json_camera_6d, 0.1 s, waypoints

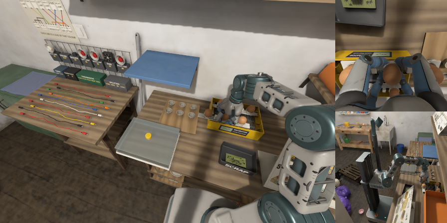R 321 39 737, 3 60 80, -46 -71 54, 37, tips 0 -26 156, 28 0 156, 0 31 157, -29 0 156. Base. Head 18 48. Camera 1547, 0 -67 -74
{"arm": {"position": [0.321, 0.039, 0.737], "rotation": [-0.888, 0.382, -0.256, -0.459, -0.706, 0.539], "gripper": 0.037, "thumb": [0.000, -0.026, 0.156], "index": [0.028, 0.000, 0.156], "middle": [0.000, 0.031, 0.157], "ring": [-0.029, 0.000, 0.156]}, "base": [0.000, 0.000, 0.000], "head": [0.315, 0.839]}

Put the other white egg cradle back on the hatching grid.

{"arm": {"position": [0.390, 0.027, 0.757], "rotation": [-0.887, 0.381, -0.263, -0.462, -0.699, 0.546], "gripper": 0.023, "thumb": [0.000, -0.015, 0.151], "index": [0.009, -0.002, 0.148], "middle": [0.000, 0.009, 0.148], "ring": [-0.009, -0.002, 0.147]}, "base": [0.000, 0.000, 0.000], "head": [0.312, 0.838]}
